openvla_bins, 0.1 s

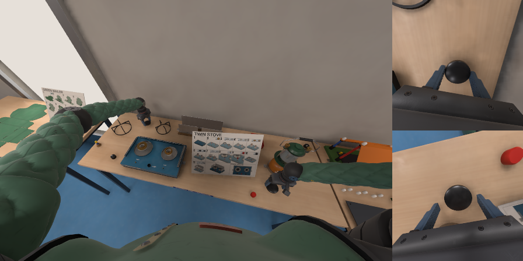R 479 336 797, 0 65 76, -98 -13 12, 88. L -432 -73 1154, 0 65 76, 43 -69 59, 57. Base. Head -4 49. Camera 861, 0 -65 -76

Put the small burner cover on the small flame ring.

128 128 128 128 128 128 204 136 127 109 128 128 128 110 128 128 128 128 128
